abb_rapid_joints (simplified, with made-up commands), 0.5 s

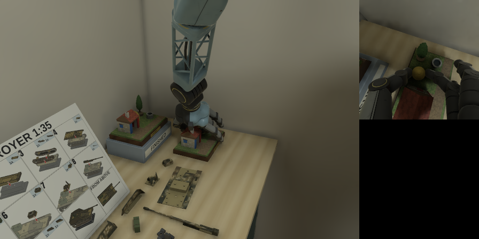R joints -75 90 -39 85 39 10 142, 663 434 47, 52 -18 -84, -29 -96 2, 29, tips 0 -28 176, 30 94 177, 0 24 177, -30 95 176. Torso joints 819. Camera -302 631 610, 88 -13 -47, -15 -99 -1
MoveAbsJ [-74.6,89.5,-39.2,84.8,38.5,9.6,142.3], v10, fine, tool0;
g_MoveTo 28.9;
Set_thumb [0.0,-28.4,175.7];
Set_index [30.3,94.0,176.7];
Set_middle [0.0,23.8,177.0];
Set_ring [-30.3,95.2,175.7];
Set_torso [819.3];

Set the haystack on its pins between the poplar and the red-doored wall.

MoveAbsJ [-74.7,89.9,-39.2,84.5,38.6,9.6,142.4], v10, fine, tool0;
g_MoveTo 13.4;
Set_thumb [0.0,-16.1,171.6];
Set_index [30.3,95.0,176.7];
Set_middle [0.0,3.7,169.0];
Set_ring [-30.3,93.6,176.0];
